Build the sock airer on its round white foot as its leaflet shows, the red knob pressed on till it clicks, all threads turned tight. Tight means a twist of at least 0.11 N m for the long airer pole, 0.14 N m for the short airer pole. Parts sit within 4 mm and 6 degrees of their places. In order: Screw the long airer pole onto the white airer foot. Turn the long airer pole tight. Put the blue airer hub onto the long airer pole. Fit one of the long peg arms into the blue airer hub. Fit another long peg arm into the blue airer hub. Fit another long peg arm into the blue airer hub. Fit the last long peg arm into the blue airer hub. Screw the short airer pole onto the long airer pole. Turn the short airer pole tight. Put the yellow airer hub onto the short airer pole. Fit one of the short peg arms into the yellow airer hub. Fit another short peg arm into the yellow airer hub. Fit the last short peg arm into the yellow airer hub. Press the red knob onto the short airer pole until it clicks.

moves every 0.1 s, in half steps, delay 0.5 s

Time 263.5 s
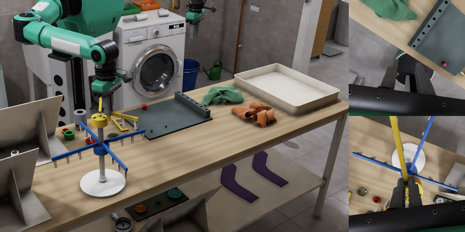C528 R455666578503600498458500409007e378611634 L538659768500600500449500414031e542613860

R490496506
hold
R498498504
hold
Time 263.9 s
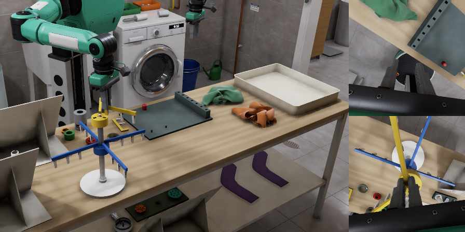C528 R452662579502600499458500409007e375610634 L538659768500600500449500414031e542613860

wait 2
R498502504500498500500
R498506504
R498508504500498500500
R498508504
